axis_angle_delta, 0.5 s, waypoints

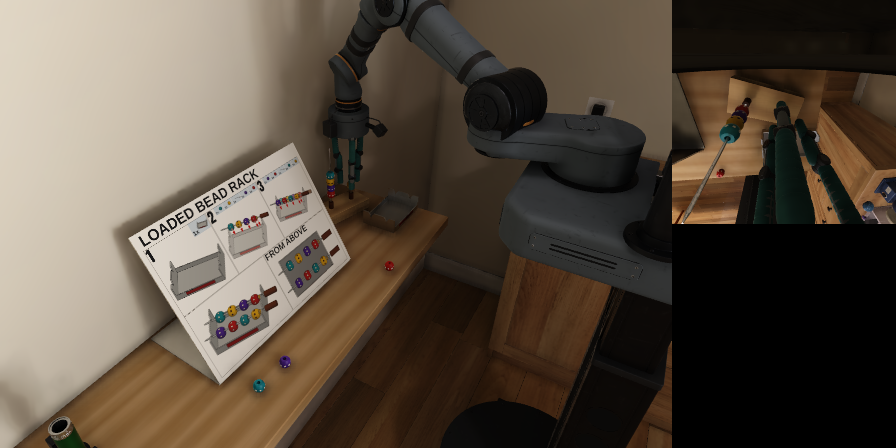R 606 -101 84, -1 0 -100, 68 -73 0, 36. Base. Camera 17 854 724, 45 -68 -57, -84 -54 -2

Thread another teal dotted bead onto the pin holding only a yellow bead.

position: -0.6 0.7 13.3
